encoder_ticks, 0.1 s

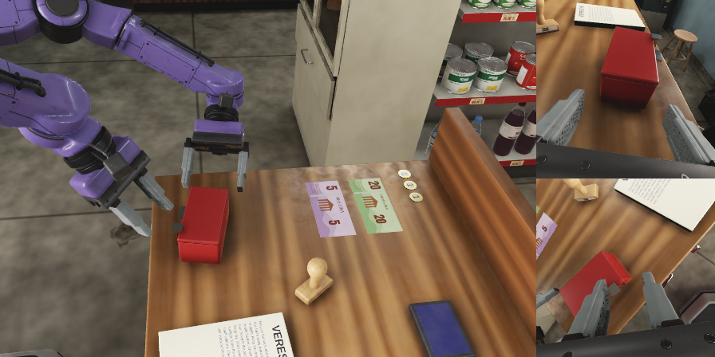R joints 156 -6 35 113 111 42 112, 502 -49 136, 50 -11 -86, -62 -74 -26, 40. L joints 94 27 46 51 37 -90 91, 599 122 39, -18 -89 -43, -98 20 0, 94. Torso joints 764. Camera 583 -582 689, 13 73 -67, 99 -14 4
3825,1980,2448,3329,3306,2523,3325,40,3114,2350,2576,2626,2473,1021,3088,94,764

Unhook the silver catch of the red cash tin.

3793,1931,2487,3329,3171,2539,3282,36,3114,2351,2576,2627,2473,1022,3087,94,764
